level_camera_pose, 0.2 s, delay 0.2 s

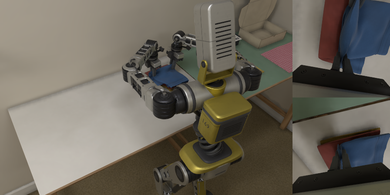R 203 1036 1431, -11 99 -8, 56 0 -83, 8. L 84 1035 1354, 11 99 7, 56 0 -83, 8. Base. Camera 1100, 3 67 74, 100 -4 0
R551759608489599492556500417008 L521759589511599507556500417008 B500500500

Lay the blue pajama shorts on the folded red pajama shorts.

R549762611489599493556500417000 L519762591511599507556500417000
